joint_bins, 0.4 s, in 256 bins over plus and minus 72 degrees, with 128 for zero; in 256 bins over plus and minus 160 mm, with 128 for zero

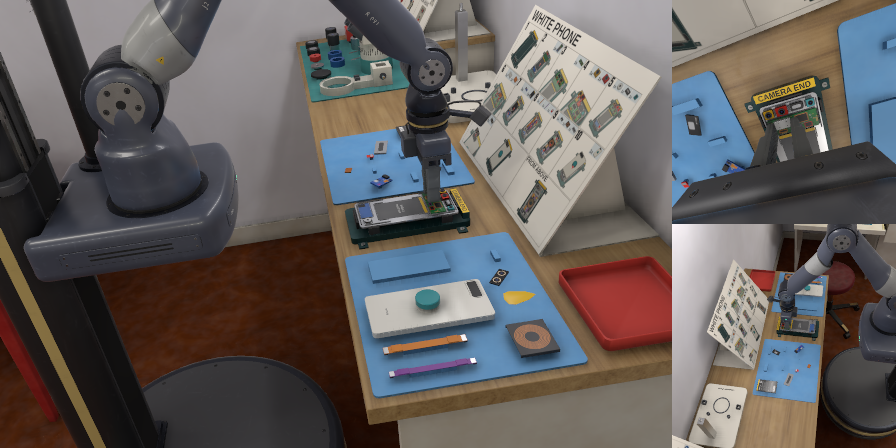R joints -2 51 90 0 38 2, 512 15 44, 1 0 -100, 0 -100 0, 21. Torso joints 505. Base. Camera 316 -914 593, 2 85 -53, 99 -10 -12

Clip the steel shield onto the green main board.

128 130 128 128 126 128 35 128 128 128 128
